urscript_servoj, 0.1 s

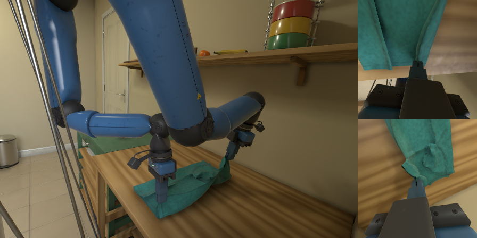R joints -4 23 81 14 -103 -163, 572 -131 139, 0 23 -97, 17 96 23, 2. L joints -53 -2 99 4 -91 43, 283 -86 51, 0 -12 -99, -18 -98 12, 2. Torso joints 772. Base. Camera 6 -446 397, 65 73 -21, 75 -65 8
servoj([-0.0662, 0.4023, 1.4081, 0.2395, -1.7901, -2.8533]) # right
rq_move(249) # right
servoj([-0.9321, -0.0418, 1.7306, 0.0761, -1.5893, 0.7523]) # left
rq_move(249) # left
set_torso([0.772])
set_base([0.000, 0.000, 0.0000])

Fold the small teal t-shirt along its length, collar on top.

servoj([-0.1169, 0.4111, 1.4106, 0.2227, -1.7948, -2.8712]) # right
rq_move(253) # right
servoj([-0.9325, -0.0549, 1.7468, 0.0993, -1.5682, 0.8201]) # left
rq_move(255) # left
